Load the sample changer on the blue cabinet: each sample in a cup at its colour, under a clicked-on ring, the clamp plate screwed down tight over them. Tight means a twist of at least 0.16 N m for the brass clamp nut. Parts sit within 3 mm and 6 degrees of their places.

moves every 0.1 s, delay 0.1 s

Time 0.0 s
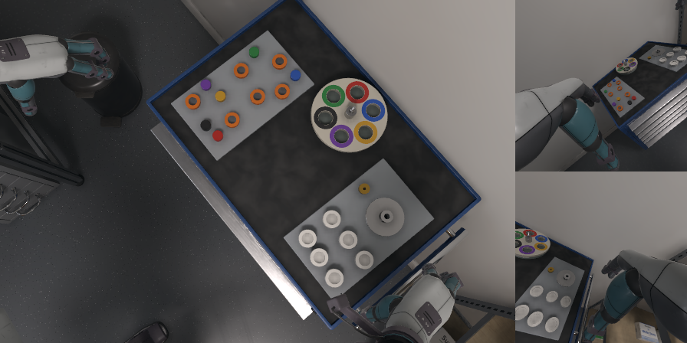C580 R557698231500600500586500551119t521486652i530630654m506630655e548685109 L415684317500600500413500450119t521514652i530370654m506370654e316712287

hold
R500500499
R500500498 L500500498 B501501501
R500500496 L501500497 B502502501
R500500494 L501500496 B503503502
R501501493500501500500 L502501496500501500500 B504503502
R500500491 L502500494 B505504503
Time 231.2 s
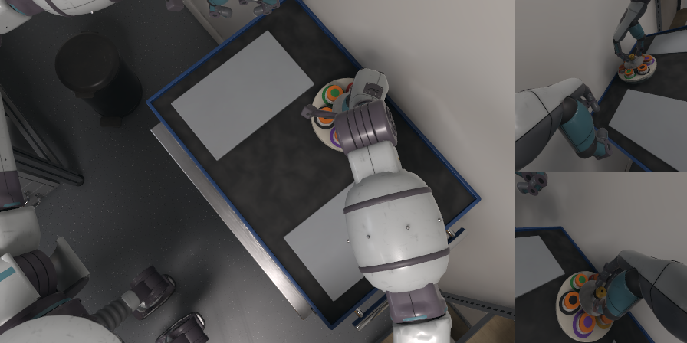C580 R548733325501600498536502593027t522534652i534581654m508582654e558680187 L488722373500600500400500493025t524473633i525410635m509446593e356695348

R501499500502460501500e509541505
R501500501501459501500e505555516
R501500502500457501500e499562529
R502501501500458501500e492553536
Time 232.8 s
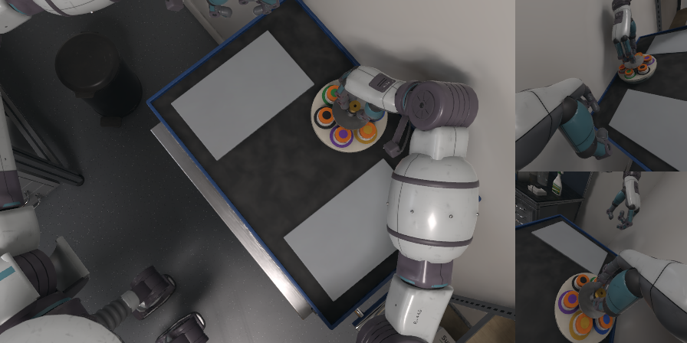C580 R549733326500600500434500575018t522538654i534576655m509578655e558711202 L488722373500600500400500493025t524473633i525410635m509446593e356695348

R500500500500512500500t501509497i499494498m500495498
R500500499501521500500t501511496i499494497m500494497
R500500499501530500500t501509497i499495498m500496498
R500500499501536500500t502510497m500495498e510486472
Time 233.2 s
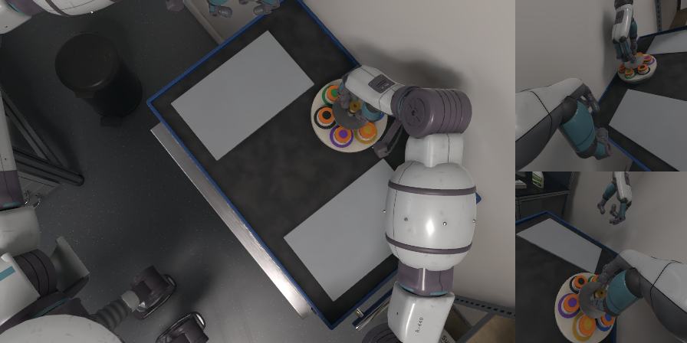C580 R549733326500600500449501586016t521540653i534575655m509577654e560710198 L488722373500600500400500493025t524473633i525410635m509446593e356695348

R499499499501540500500t502511497i499494498
R499499499501542500500t502512497i499493498m499494498
R499500500501542500500e501486492
R499500500501542500500
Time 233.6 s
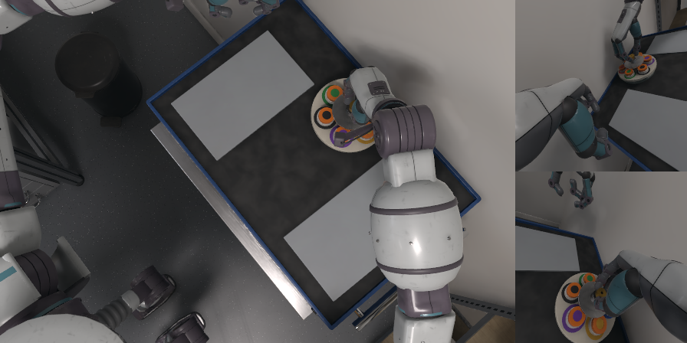C580 R548733326500600499501501600015t521541653i534576654m509577654e563703189 L488722373500600500400500493025t524473633i525410635m509446593e356695348

R499500500500544500500
R499500501500546499500
R499500501500549499500e485479530
R499500501499553499500
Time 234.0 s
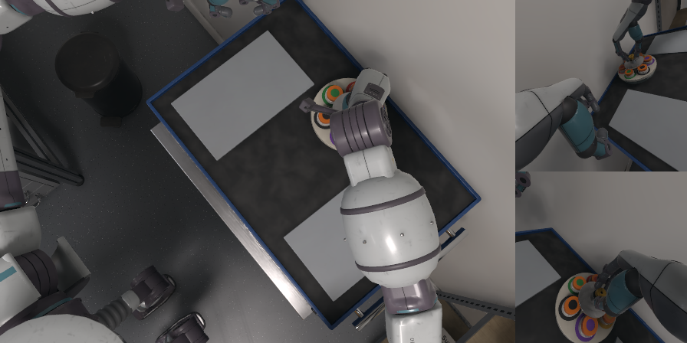C580 R548734326499600500560500580015t521541653i534576655m508576654e561698193 L488722373500600500400500493025t524473633i525410635m509446593e356695348

R499500502499556499500e473481549
R499500502499557499500e468480552
R499500502498557499500e460464550
R500500502498557499500e451452550
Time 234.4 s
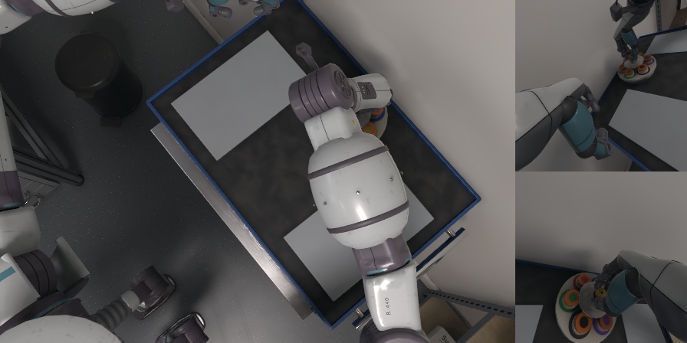C580 R548734326498600502597501525015t521541653i534575654m508576654e552690209 L488722373500600500400500493025t524473633i525410635m509446593e356695348

R501499501498551499500e450456546
R501499501498541499500e457471536
R501499501499526499500e471484524
R501499500499512499500
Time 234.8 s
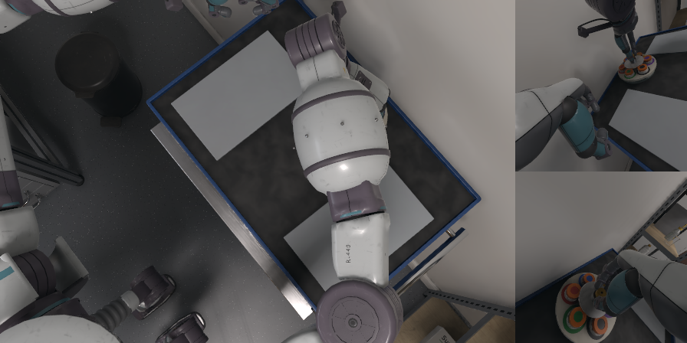C580 R548734327499600501585501447015t521541653i534575654m508576654e534675226 L487722373500600500400500492025t524473633i525410635m509446593e356695348

hold
hold
R500499500
Rt502506498i499497499m500497499
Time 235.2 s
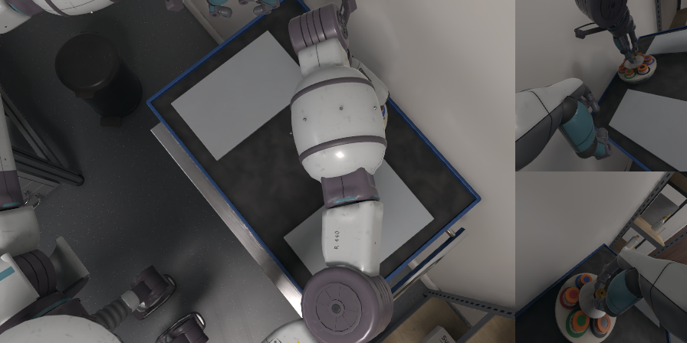C580 R548734327500600500579500439015t520540653i534575654m508576654e530673229 L488722373500600500400500493025t524473633i525410635m509446593e356695348

R500499500500498500500t500499500i500499500m500499500
R500499499500497500500i500501500m500501500
R500499499500496500500
R499500500500489500500t500500499i500501500m500502500
R499500500500479500500t500499500i500502500
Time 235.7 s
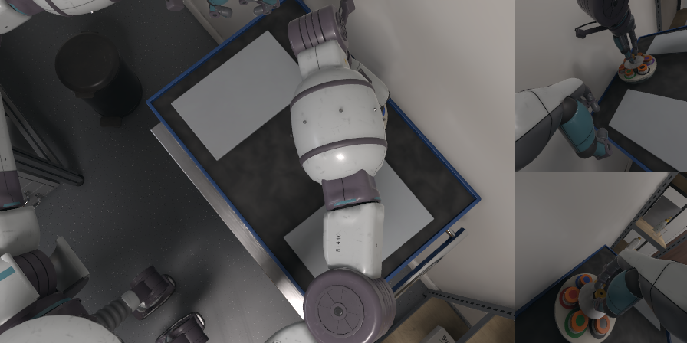C580 R548733326501600500581500441018t520538653i534576654m508577654e531673228 L488722373500600500400500493025t524473633i525410635m509446593e356695348

R500500499500466500500t500495500i500506500m500505500e519487470
R500500498500453501500i499507500m500505500
R500500497500445501500t501497500i499504500e533492448
R500500497500442501500m501501500
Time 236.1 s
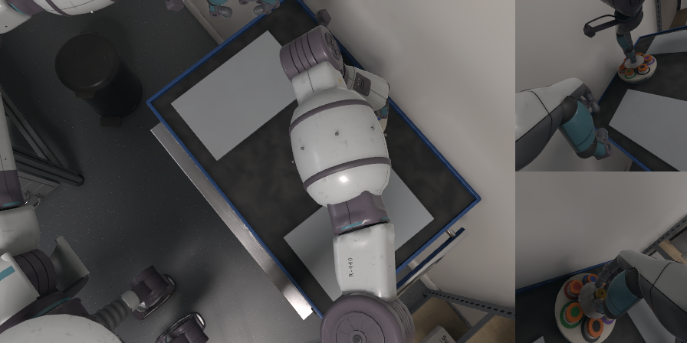C580 R548734327500600500599500483027t520534653i534581655m508581654e538669217 L488722373500600500400500493025t524473633i525410635m509446593e356695348

R500500498501443500500e535509445
R501500498501445501500
R501500499501448501500e528521456
R502501499501453502500
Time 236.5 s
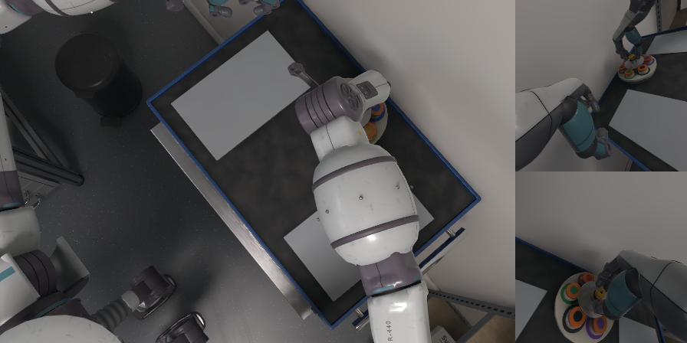C580 R548733326501600499580500560029t521534653i534583655m509583654e552671197 L488722373500600500400500493025t524473633i525410635m509446593e356695348

R501500499501457502500
R501500500501459502500e516531482
R502500500501460501500
R502501500501461501500
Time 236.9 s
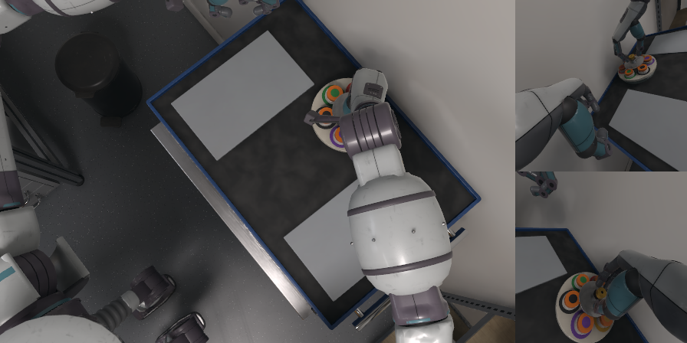C580 R548733325501600499529501596028t521534653i533583655m509583654e559682187 L488722373500600500400500493025t524473633i525410635m509446593e356695348

R501501501500461501500e507546511
R502501502500460502500e502557524
R502501502499459502500e495561534 Le500501500
R502502501499462501500e489550538
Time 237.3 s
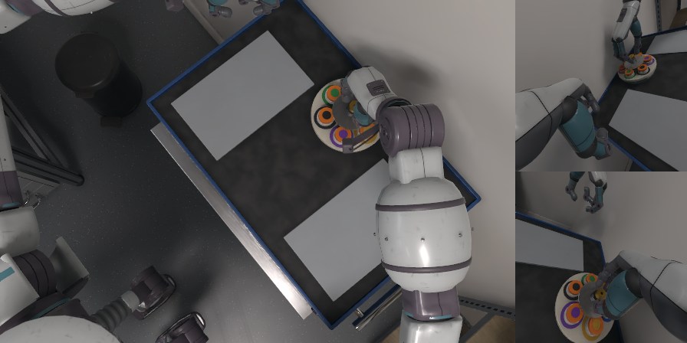C580 R548733325502600500480500598028t521534653i533583655m509583654e562699190 L488722373500600500400500493025t524473633i525410635m509446593e355694348

R500504500499467501500
R500499501499478501500
R499499500499490500500
hold
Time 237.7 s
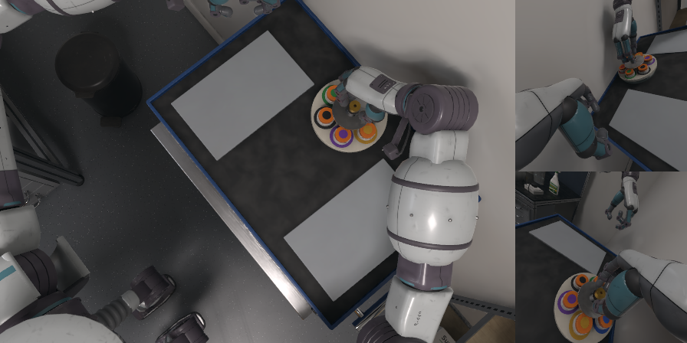C580 R549733326500600501435499576028t521534653i533583655m509583654e558713202 L488722373500600500400500493025t524473633i525410635m509446593e356695348

hold
R500501500
hold
Rt500502500i500498500m500498500
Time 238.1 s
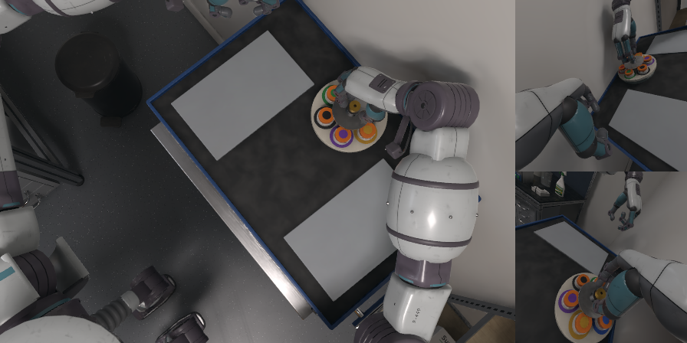C580 R549733326500600501432500573028t521534653i533583655m509583654e557712203 L488722373500600500400500493025t524473633i525410635m509446593e356695348

R500501500499502500500t500504500i500495500m500496500
R500501500499503501500t500504500m500496500
R500500500499504501500t500504500i500495500m500495500
R500500500500505500500t500503500i500495500m500495500
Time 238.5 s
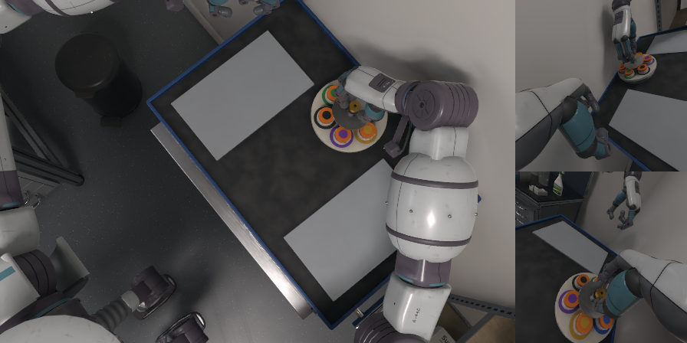C580 R549733326500600500433500574022t521537653i534579655m509579654e558712203 L488722373500600500400500493025t524473633i525410635m509446593e356695348

R499500500500507500500t500503500i500498500m500501500
R499500499500511500500t500502499m500499499
R500500499500520500500t501507498i499497499m499497499
R500500500500528499500t501511497i499495498m499493498
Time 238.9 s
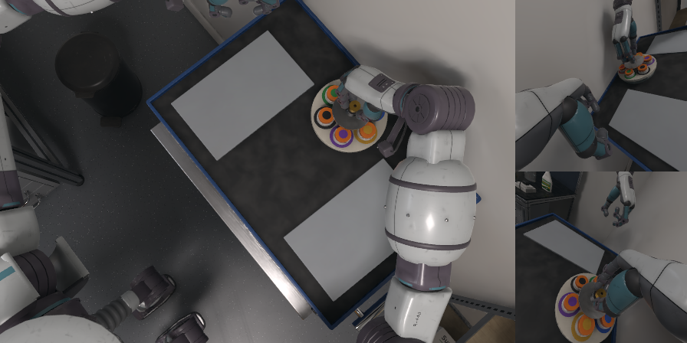C580 R548733326499600499440500580019t521538653i534576655m509578655e559712201 L488722373500600500400500493025t524473633i525410635m509446593e356695348

R499500500501535499500t501512497i499494498e510488474
R499500499501540500500
R499500499501542500500t501512497i499494498m500494498
R499500500501542500500i499493498m500493497e502487491
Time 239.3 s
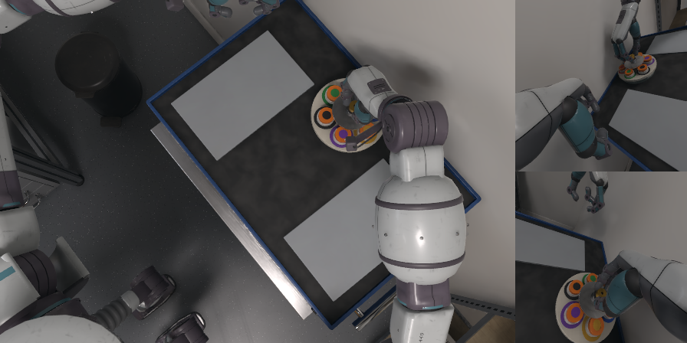C580 R548734326500600499485501599015t521541652i534575654m508577654e562708192 L488722373500600500400500493025t524473633i525410635m509446593e356695348

R499500500501542499500
R499500500500544499500
R499500500500547499500
R499500500500551499500e486478529
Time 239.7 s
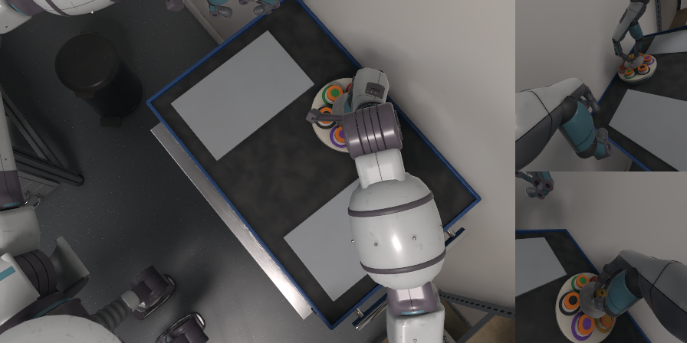C580 R548734326499600499545501589015t521541653i534575654m509577654e562702191 L488722373500600500400500493025t524473633i525410635m509446593e356695348

R499500501499554499500
R499500501498556499500e474482547
R499500501498557499500e468474549
R499501501498557498500e459457550
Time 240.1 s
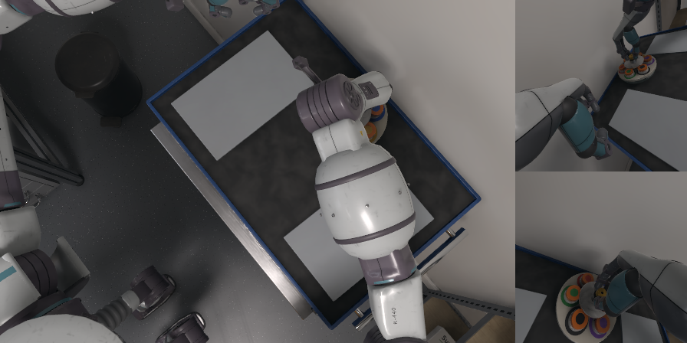C580 R548734326498600500594502535015t521541653i534575654m509577654e555695205 L488722373500600500400500492025t524473633i525410635m509446593e356695348

R499501501498557498500e451449549
R499499500498551498500e451456544
R500499500498540499500e458470536
R500499500498526500500e471485524
